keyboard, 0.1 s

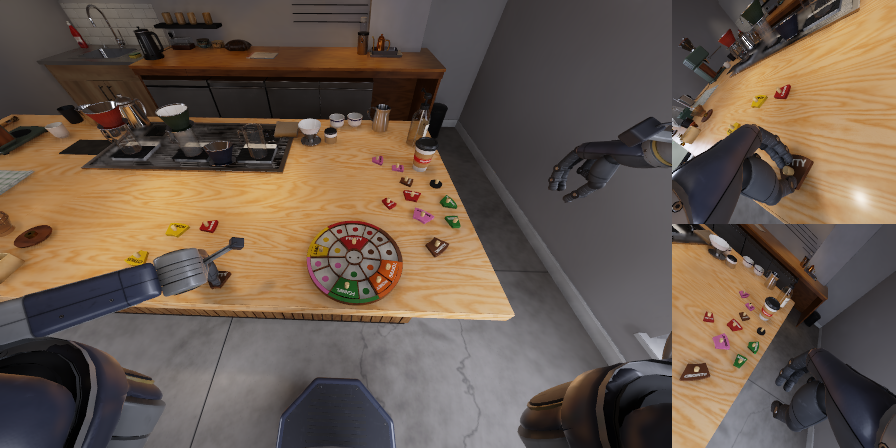R 477 310 358, 0 100 0, 3 0 100, 20, tips 15 29 124, 24 64 125, 6 64 125, -10 40 66, -21 39 60. L -330 555 286, 0 100 0, 65 0 -76, 17, tips 15 -30 124, 23 -63 125, 6 -63 126, -10 -41 66, -21 -39 59. Base. Camera 1531, 0 76 65, 100 0 0

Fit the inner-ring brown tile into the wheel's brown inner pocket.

R> x1 L> x9 thumb 0 -2 0 index 0 2 0 middle 0 2 0
